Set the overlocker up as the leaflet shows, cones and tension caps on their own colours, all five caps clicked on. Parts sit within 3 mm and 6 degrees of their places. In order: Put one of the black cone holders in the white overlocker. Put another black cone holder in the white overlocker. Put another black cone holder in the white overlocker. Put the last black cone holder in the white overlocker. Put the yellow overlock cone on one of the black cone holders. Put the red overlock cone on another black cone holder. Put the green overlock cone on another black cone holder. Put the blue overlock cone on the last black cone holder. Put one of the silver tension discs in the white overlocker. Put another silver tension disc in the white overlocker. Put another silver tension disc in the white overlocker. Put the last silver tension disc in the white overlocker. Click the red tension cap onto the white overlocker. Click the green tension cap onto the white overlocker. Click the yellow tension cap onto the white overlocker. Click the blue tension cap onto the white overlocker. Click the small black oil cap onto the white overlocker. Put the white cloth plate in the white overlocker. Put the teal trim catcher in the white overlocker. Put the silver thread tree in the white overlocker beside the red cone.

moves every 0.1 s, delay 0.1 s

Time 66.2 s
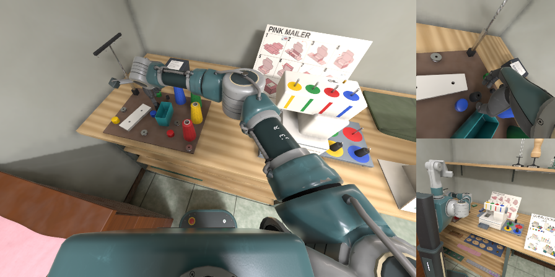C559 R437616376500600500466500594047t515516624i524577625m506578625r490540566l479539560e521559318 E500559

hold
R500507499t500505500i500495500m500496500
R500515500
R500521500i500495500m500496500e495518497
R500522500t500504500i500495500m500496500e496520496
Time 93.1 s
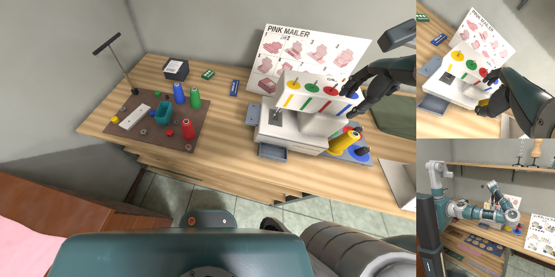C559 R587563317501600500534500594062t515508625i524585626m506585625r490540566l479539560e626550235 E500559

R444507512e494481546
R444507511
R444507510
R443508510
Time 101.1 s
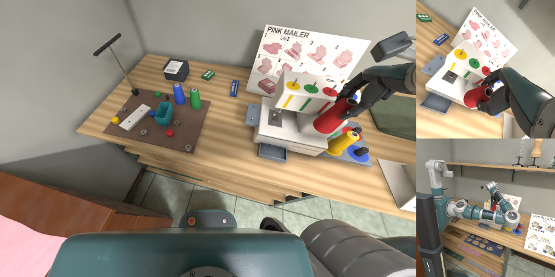C559 R591566314499600500533500594037t515519625i524570625m506570625r490542556l478541551e626553232 E500559

R554500489e494520471
R554502492
R554506499500501499500
R552510506
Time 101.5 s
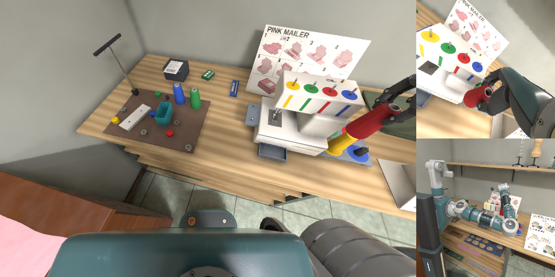C559 R614566311499600500533500594037t515519625i524570625m506570625r490542556l478541551e623561220 E500559

R549515515e500501501
R546520522
R543523527
R539524528
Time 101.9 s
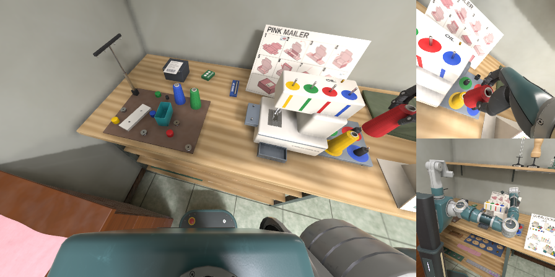C559 R633573316499600500534500594037t515519625i524571625m506570625r490542556l478541551e623561219 E500559

R536524529
R533524528
R529522526
R524520522t502516497m500493499r500501500
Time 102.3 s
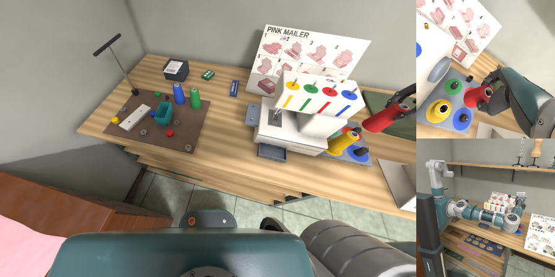C559 R651585329500600500534500594037t515519625i524570625m506570625r490542556l478541551e625556227 E500559

R518517518
R513515514
R507512509
R503510504
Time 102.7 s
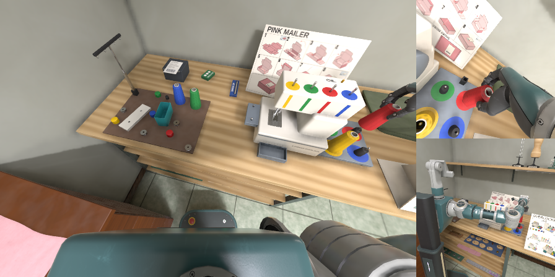C559 R659592336500600500534500594037t516519625i524571625m507570626r490543556l478541551e625553234 E500559

R500506501
hold
hold
R498498499
hold
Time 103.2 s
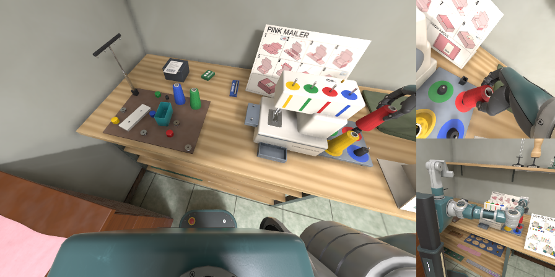C559 R660595337500600500534500594037t516519625i524571625m507570626r490543556l478541551e626552235 E500559

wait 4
R498498499
hold
R498498499
hold
hold
R501500498
R502502497
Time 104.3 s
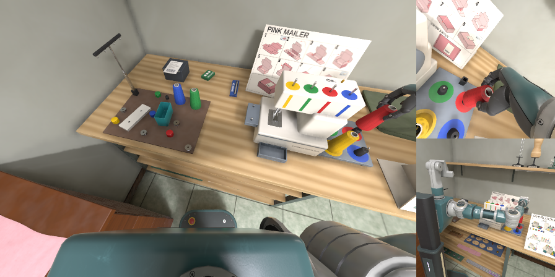C559 R659595337500600500534500594037t516519625i524571625m507570626r490543556l478541551e626552235 E500559

R502506498
R500508499
R498512499
R498515499
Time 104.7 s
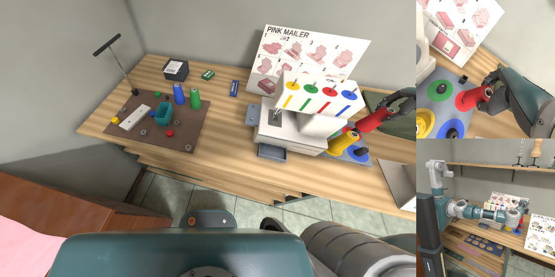C559 R661598336500600500534500594037t516519625i524571625m507570626r490543556l478541551e626553235 E500559

R499518499
R499518499
R498516499
R498514498
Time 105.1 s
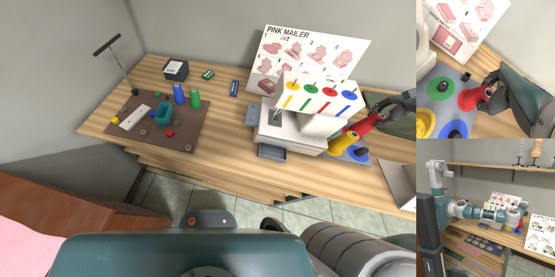C559 R661606336500600500534500594037t516519625i524571625m507570626r490543556l478541551e625553235 E500559

R498509499
R499506499
hold
hold
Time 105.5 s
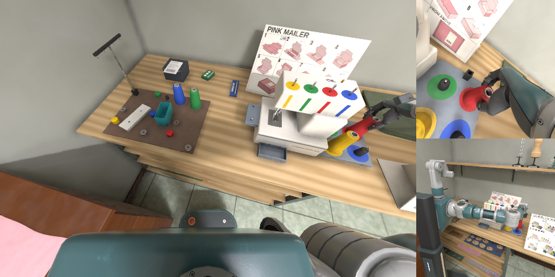C559 R661610336500600500534499594037t516519625i524571625m507570626r490543556l478541551e626553235 E500559

hold
R499501499t500508499i499496499m500496499
Rt499500500i500499500m500499500
Rt500499500i500501500m500501500
R499499498t500499500i500502500m500502500
R499498498t500499500i500503500m500503500
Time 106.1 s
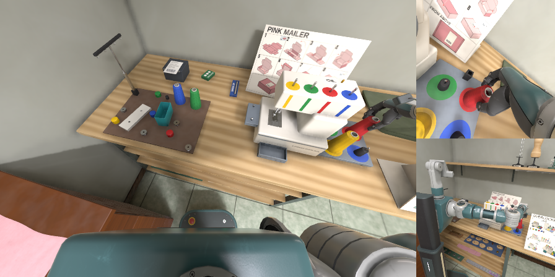C559 R661610336501600501534499594039t515517625i524571626m507571626r490543556l478541551e626553236 E500559

R498495499t500498500i500503500m500503500
R496486500t500493500i500509500m500510500r500499502l500500502
R493476501t500491500i500511500m500512500r500498506l500499503
R484465503500499500500t500494500m500509499r500499505l501498506
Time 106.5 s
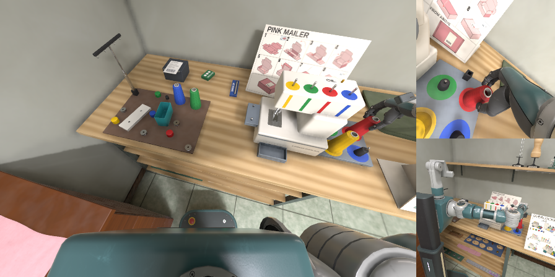C559 R660608336501600500534500594047t515514625i524576626m507576626r490543557l478541551e625553235 E500559

R476457506r500499503
R470452508500499500500r500500502l500500503
R467452510500499500500r500500502l500500502
R464454510500498500500r500500502l500500502
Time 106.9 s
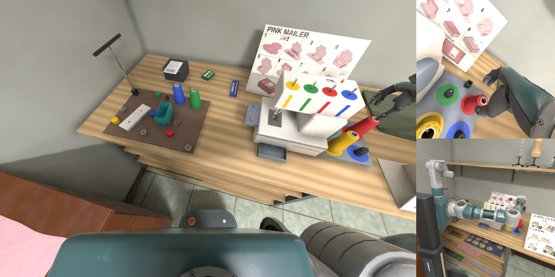C559 R652591339500600501533499594062t515508625i524585626m507585625r490541562l479540557e626552236 E500559

R462456511r500500502
R459460512499498500500r500500502
R457463513499497500500l501500501
R453470515500497500500r500499501
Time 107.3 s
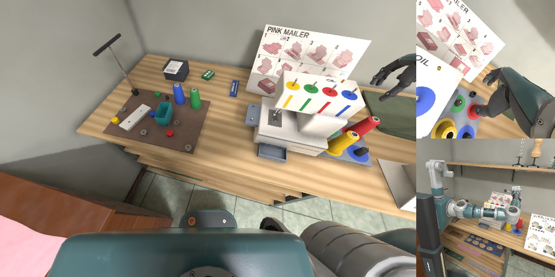C559 R637573344500600500531500595062t515508625i524585626m507585625r490541564l478540559e625549242 E500559

R449477516500497501500r500499501e496486522
R446485517500496501500e495483521
R445491517500496500500e495485521
R445497516500497500500
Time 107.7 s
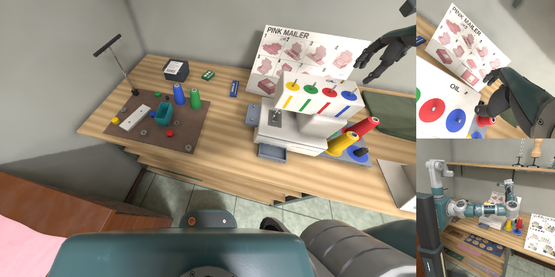C559 R616564351500600500526500597062t515508625i524585626m507585625r490540566l479539560e624543251 E500559

R444500516500498500500
R443502515
R443502515500499500500
R443503514
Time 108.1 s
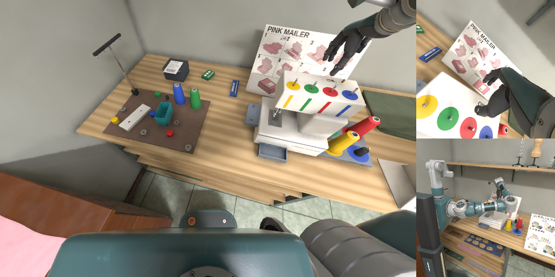C559 R593563358500600500523500597062t515508625i524585626m507585625r490540566l479539560e621538262 E500559

R443503514e484485531
R443504513e482485531
R443505512e480488532
R444508512e477489533
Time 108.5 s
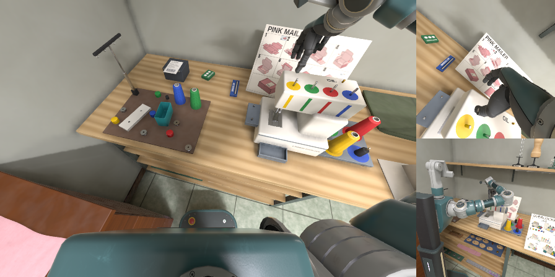C559 R573564363501600500523500597062t515508625i524585626m507585625r490540566l479539560e614532275 E500559

R444509513
R444511513
R444513512
R445515511500499501500e468497531
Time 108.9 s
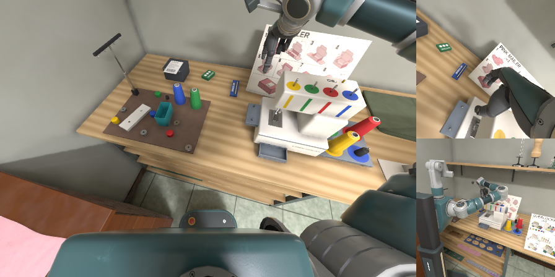C559 R547568370501600499523500597062t515508625i524585626m507585625r490540566l479539560e603528290 E500559

R446518510e466499530
R447520510500499500500e464502529
R447521510501498500500e462505528
R447523509e461507526
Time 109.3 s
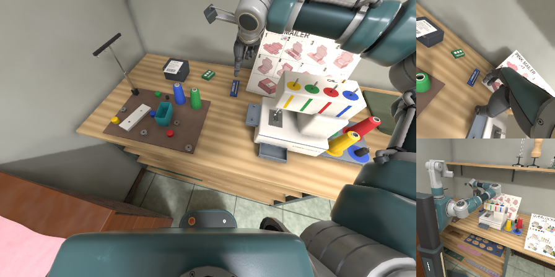C559 R525576374500600499522501598062t515508625i524585626m507585625r490540566l479539560e588527303 E500559

R448524508e460509524
R450524507500499500500e460510521
R453523507500498500500
R458522506
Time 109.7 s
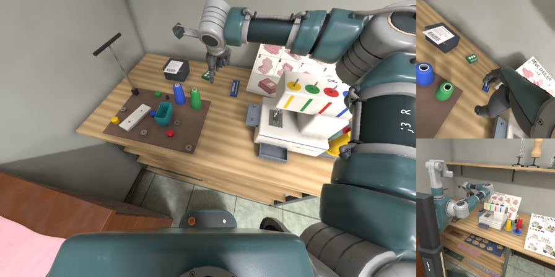C559 R503586378500600499520501598062t515508625i524585626m507585625r490540566l479539560e571530313 E500559

R464520505
R471517503501499501500
R478515502
R486514501500499500500
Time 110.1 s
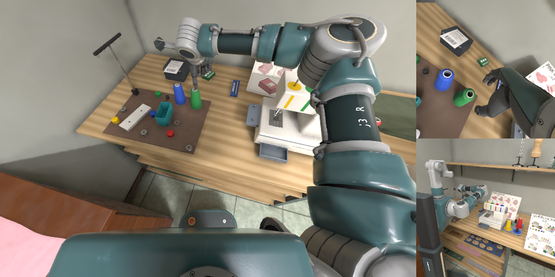C559 R488595381500600499518500598062t515508625i524585626m507585625r490540566l479539560e558535318 E500559

R492512500
R497507500
hold
hold
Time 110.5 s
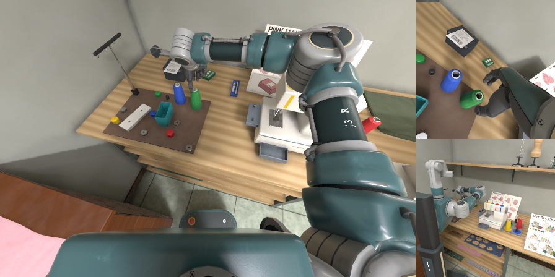C559 R485600381500600499517501599062t515508625i524585626m507585625r490540566l479539560e554538319 E500559

hold
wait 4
R500507498t500504500i500495500m500495500e500501500
R501515499501500500500e499505501
R501520499i500495500m500495500
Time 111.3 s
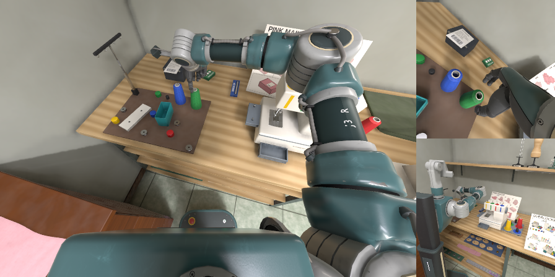C559 R485600381500600499517501599062t515508625i524585626m507585625r490540566l479539560e554538319 E500559

R500520499t500504500i500495500m500495500
R500518499i500495500m500495500
R499516499t499504500i500495500m500495500
R499511499t499504500i500494500m500495500
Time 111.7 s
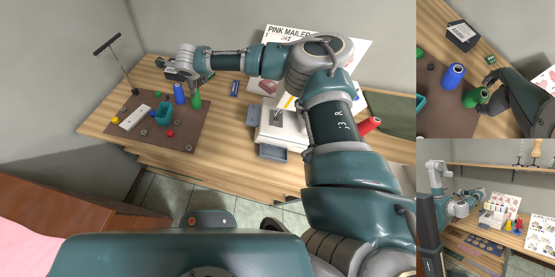C559 R485609381500600500517500599048t516514625i524577626m507577625r490540566l479539560e554542319 E500559

R499507499t500504500i500494500m500495500
R499503499t500505500i500494500m500495500
Rt500500499i500499500m500495500
Rt500504499i499498499m500499499
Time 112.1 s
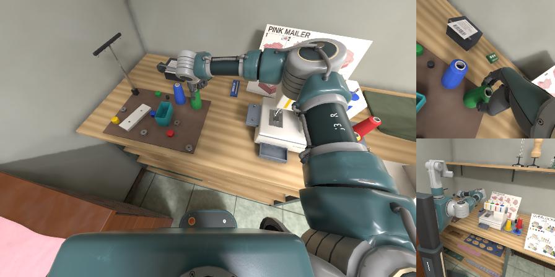C559 R485612381500600500517500599039t515517625i524571626m507571625r490540566l479539560e554545320 E500559

Rt501510499i499495499m500498499r500500498l500500498
Rt501515498i499493499m499497499r500500497
Rm499496499l500500497
Rt501514497i499492498m500494498r500500497
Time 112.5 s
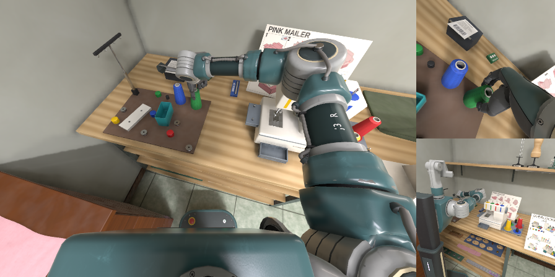C559 R485612381500600500517500599038t515518624i524571626m506571625r490540564l479540558e554545320 E500559

Rr500500497l501500498
Rm500493498r500500497l501501498
Rt501515498r500500497l500501498
R499497499l500500498
R500487499i499492498r500501497l500500498
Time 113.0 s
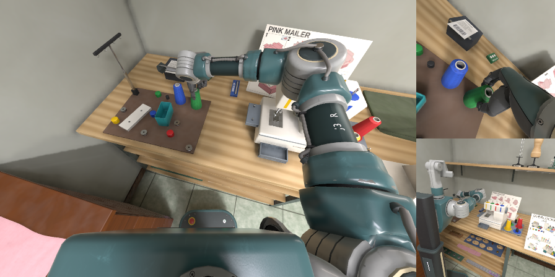C559 R485612381500600500517500599037t515518624i524570625m506570625r491540560l479540554e554545320 E500559

R503475499t501516497l500500498e504485498
R512463497l500501498
R523457495
R534456494r499501499l500501499
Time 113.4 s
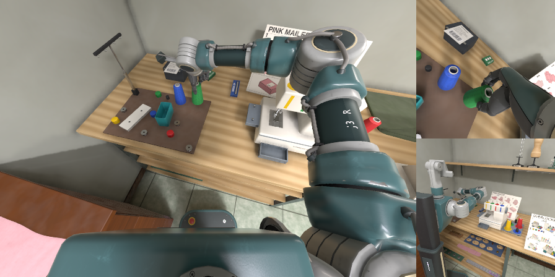C559 R489601381500600500517500599037t515519624i524570625m506570625r491541557l479541552e557539318 E500559

R539458493e536479485
R541460492e536480483
R541461490r500502499e536483481
R542462489e536486479
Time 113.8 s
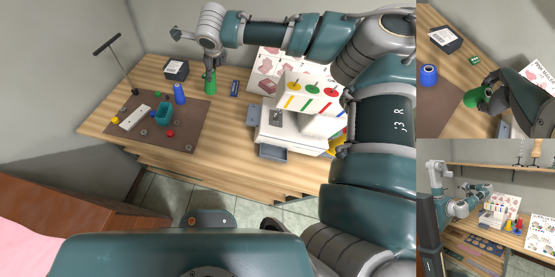C559 R505584378500600500517500599037t515519624i524570625m506570625r490542556l478542551e572530313 E500559

R543463488500499499500e536488476
R543463486e535489474
R542464485500498500500e534491473
R543464484499498500500
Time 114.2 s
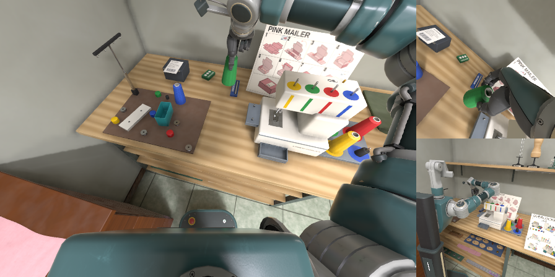C559 R523569373500600501516499599037t515519624i524570625m506570625r490543556l478542551e587525303 E500559

R544466484499498499500
R544468483500497499500
R545470483500496500500
R548472484500494500500e528504467
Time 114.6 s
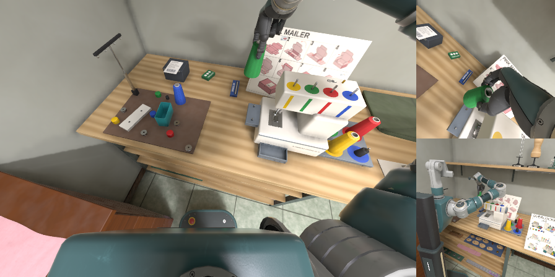C559 R540557368500600500513500599037t515519624i524570625m506570625r490543556l478542551e600523291 E500559

R551476485500493499500e526506467
R552482487500492499500e524511469
R554488488500491500500e522515471
R555494490500490500500e520518472
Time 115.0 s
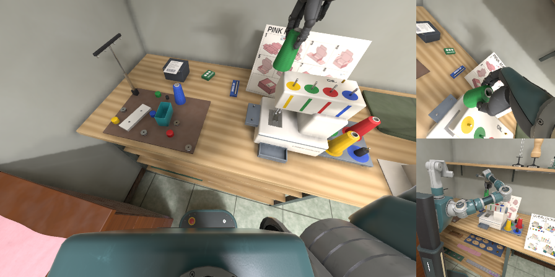C559 R564546362500600500501500600037t515519624i524570625m506570625r490543556l478542551e611526278 E500559

R556496490500490500500e517516473
R556498489500491499500
R556498488500493499500
R555498486500495499500
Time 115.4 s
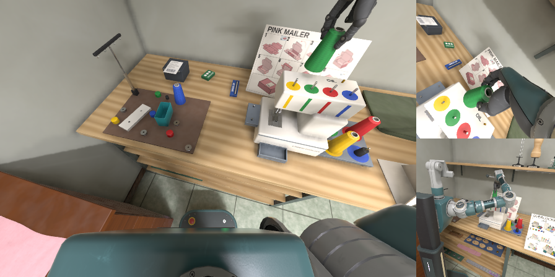C559 R588545358500600500488500599037t515519624i524570625m506570625r490543556l478542551e618533266 E500559

R554497484500496500500
R554498482
R554499482
R553503481
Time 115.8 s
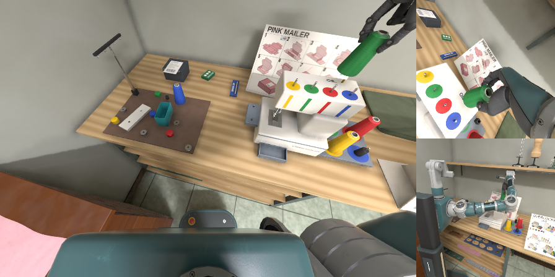C559 R611545352499600500483499599037t515519624i524570625m506570625r490543556l478542551e622537259 E500559

R551508480500500499500
R546519481499498499500
R539531483500497499500
R526544488500496499500
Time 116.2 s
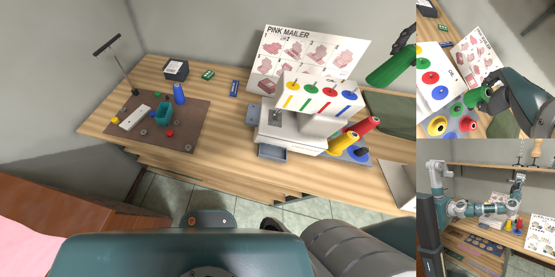C559 R630549345500600500482500598037t515519624i524570625m506570625r490543556l478542551e624542253 E500559

R515552492500494500500
R504554496500493500500
R499552498500494500500
R496546499500495500500
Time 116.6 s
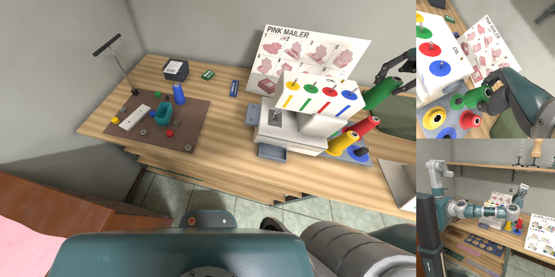C559 R638573342500600500473500596037t515519624i524570625m506570625r490543556l478542551e625547245 E500559

R495540499500495500500
R495533499501496500500
R496527499501497500500
R497520499
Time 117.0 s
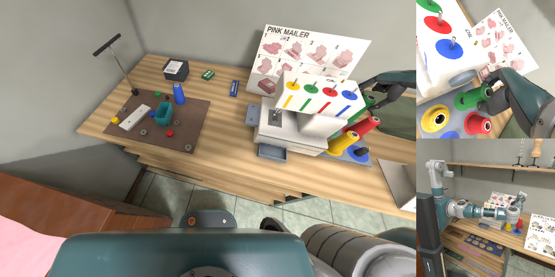C559 R637588342500600500468500595037t515519624i524570625m506570625r490543556l478542551e625550242 E500559

R498514499
R498507499
hold
hold
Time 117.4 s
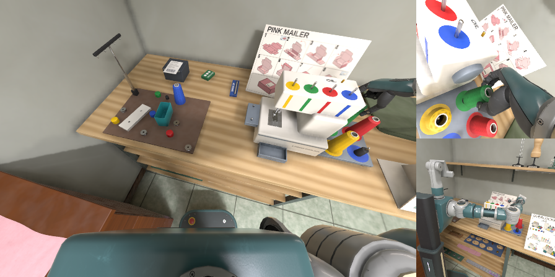C559 R637595342500600500467500594037t515519624i524570625m506570625r490543556l478542551e625550241 E500559

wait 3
Rt500516497
hold
hold
R500501501
R500503502
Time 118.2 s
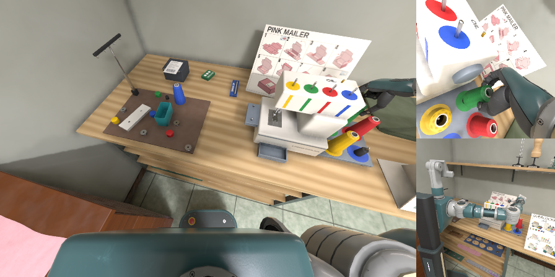C559 R637595342500600500467500594037t514519624i524570625m506570625r490543556l478542551e625550241 E500559

R500506501
R499508500
R499512499
R499515499
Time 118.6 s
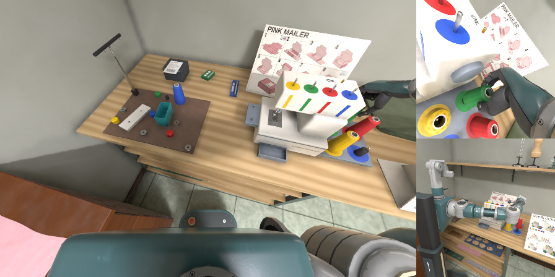C559 R637597343500600500467500594037t514519624i524570625m506570625r490543556l478542551e625550242 E500559

R499517499
R499518499
R498517499
R498514499
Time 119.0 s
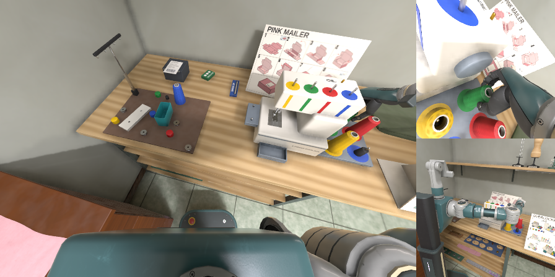C559 R637605343500600500467500594037t514519624i524570625m506570625r490543556l478542551e625551242 E500559

R499509499
R499506499
hold
hold
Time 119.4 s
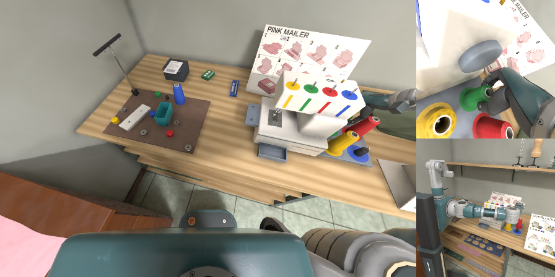C559 R637609343500600500467500594037t514519624i524570625m506570625r490543556l478542551e625551242 E500559

hold
R499501499t502512498i499494499m500495499
R499502498t501504500i500498500m500498500
R499501498t500499500i500501500m500501500
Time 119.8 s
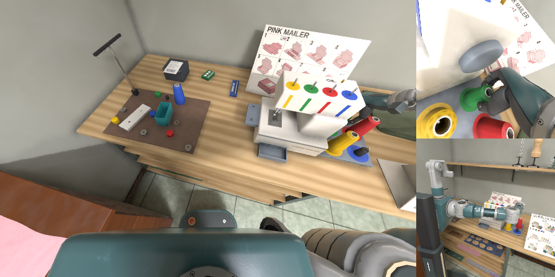C559 R637610343500600500467500594037t514519624i524570625m506571625r490543556l478542551e625551243 E500559

R499500498t500499500i500501500m500501500
R499499499t500498500i500502500m500502500
R499495499t500498500i500502500m500502500
R499487500t500495500i500507500m500506500r500499501l500499501
R499478504t500491500i500512500m500511500r500499502l500499504
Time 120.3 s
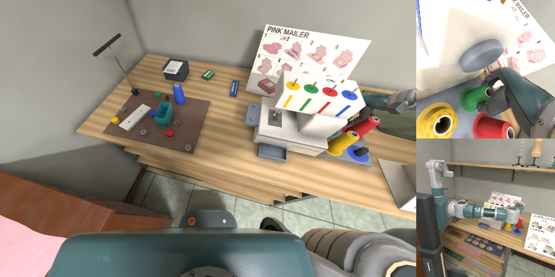C559 R637609343500600500467500594042t514516625i524572626m506573625r490543556l478542551e625551242 E500559

R499469516500502500500t501493500m500510500r500498506l500499503
R499464529500503500500t501496500m500507500r500499504l501499506
R495464539500504500500r500497504
R490466542500504500500i499501500r500499505l501499504
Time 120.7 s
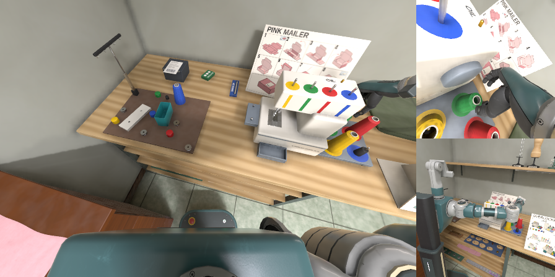C559 R637598350500600500469499595061t515508625i524584626m506584625r490541561l478540555e625550249 E500559

R481467540500504499500l500500502e489487539
R473467535500504499500l500500501
R463469528t500501500
R456473521500502500500r500500501
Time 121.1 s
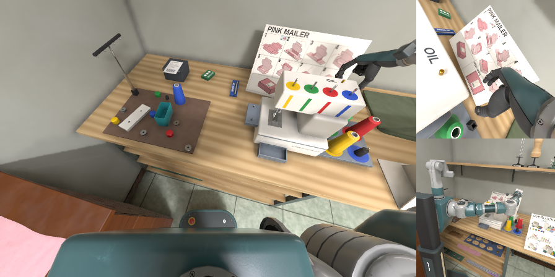C559 R630584366500600500474500597062t515508625i523585626m506585625r490540565l479539559e621545264 E500559

R451476515
R449477512
R447479509
R446482506e493489513
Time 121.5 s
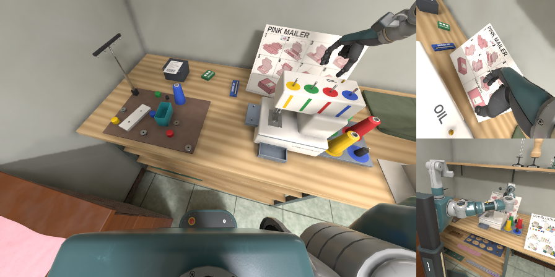C559 R611574374500600500476500597062t515509625i523585626m506585625r490540566l479539559e618542271 E500559

R444484504e493489511
R444486503e492490512
R444489502e490491516
R444491502e489491516
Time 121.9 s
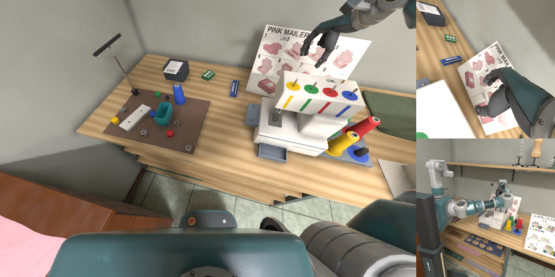C559 R589568377500600500476500597062t515509625i523585626m506585625r490540566l479539559e615537275 E500559

R443495501
R442498501
R443502501
R443505501e483493521
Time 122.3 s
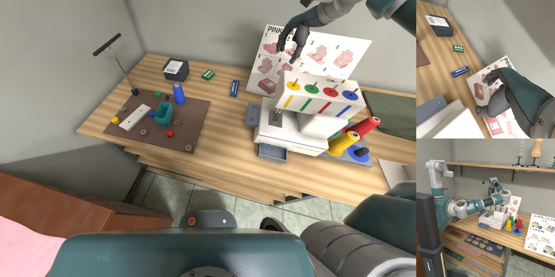C559 R569565377500600500476500597062t515509625i523585626m506585625r490540566l479539559e610534283 E500559

R444508501e480493523
R444510502e478495524
R444512504e475496525
R444512505
